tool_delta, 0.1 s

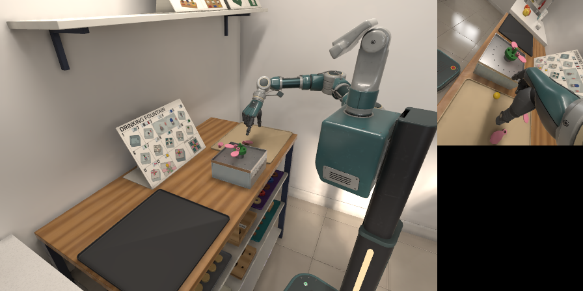R 156 535 1134, 0 100 1, -62 1 -78, 70, tips 15 -11 123, 15 105 124, 6 43 75, -10 41 66, -21 39 59. Base. Camera 1565, -2 48 88, 100 3 0

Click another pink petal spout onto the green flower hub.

R496497494503502509482t500515501i500489501m500500500r500500500l500500500 B500500500
